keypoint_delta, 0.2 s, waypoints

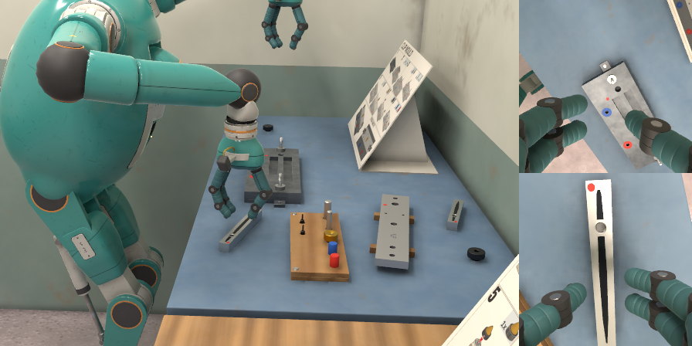R -28 484 1128, 0 100 1, -94 0 35, 30, tips 0 -24 146, 12 23 146, -12 23 146. L 66 238 1608, 1 100 -1, 82 -1 -58, 30, tips 0 24 145, 12 -22 147, -12 -22 147. Base. Camera 533, 1 34 94, 100 -2 0

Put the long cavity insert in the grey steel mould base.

R501523500496500500504501497t500500500i500499500m500499500 L500500500497501503504501497t500500501i500499500m500499500
